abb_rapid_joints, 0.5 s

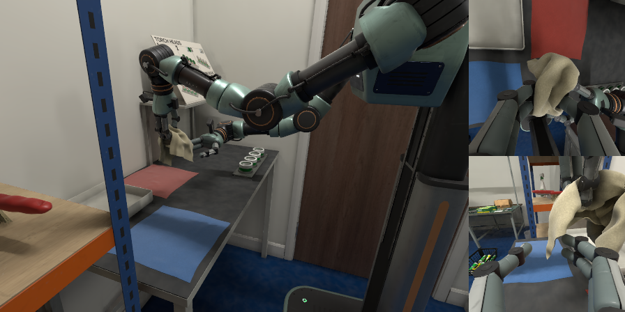R joints 26 -5 56 80 -77 -7, 583 37 932, 16 98 -12, 99 -16 0, 44, tips 0 -31 145, 12 30 146, -12 30 147. L joints 49 -11 63 10 -106 96, 648 73 998, 7 -31 -95, -10 -95 30, 0, tips 0 9 146, 12 -7 148, -12 -6 147. Torso joints 761. Base. Camera 237 770 1216, 26 -90 -34, -96 -28 3
T_ROB_R: MoveAbsJ [25.6,-5.0,56.4,80.0,-77.4,-6.8], vmax, fine, tool0;
T_ROB_R: g_MoveTo 43.9;
T_ROB_R: Set_thumb [0.0,-31.2,145.2];
T_ROB_R: Set_index [11.5,29.8,146.4];
T_ROB_R: Set_middle [-11.5,29.8,146.6];
T_ROB_L: MoveAbsJ [49.2,-11.0,63.4,10.4,-106.1,96.3], vmax, fine, tool0;
T_ROB_L: g_MoveTo 0.0;
T_ROB_L: Set_thumb [0.0,8.5,146.2];
T_ROB_L: Set_index [11.5,-7.2,147.6];
T_ROB_L: Set_middle [-11.5,-6.5,147.2];
Set_torso [760.6];
Set_base [0.0,0.0,0.0];

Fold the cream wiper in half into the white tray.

T_ROB_R: MoveAbsJ [26.5,-6.7,54.8,78.7,-76.2,-7.4], vmax, fine, tool0;
T_ROB_R: Set_thumb [0.0,-30.8,145.2];
T_ROB_R: Set_index [11.5,29.9,146.4];
T_ROB_R: Set_middle [-11.5,29.9,146.6];
T_ROB_L: Set_thumb [0.0,-23.3,125.4];
T_ROB_L: Set_index [11.5,19.2,132.9];
T_ROB_L: Set_middle [-11.5,17.9,132.8];
Set_base [0.2,0.0,0.0];
